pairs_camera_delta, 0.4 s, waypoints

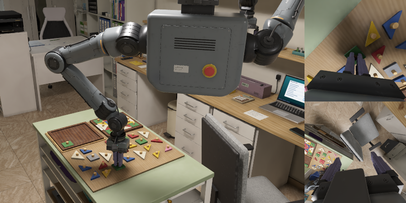R 452 -293 1590, -2 92 39, 99 9 -15, 94. L -156 282 1474, -3 92 39, -97 -12 22, 11. Base. Camera 866, 2 -92 -39

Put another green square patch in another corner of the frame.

R: position x=+0 y=+0 z=+0 | L: position x=-10 y=-29 z=-4 grip=-11 | base forward=+0 left=+0 turn_left=+0.0
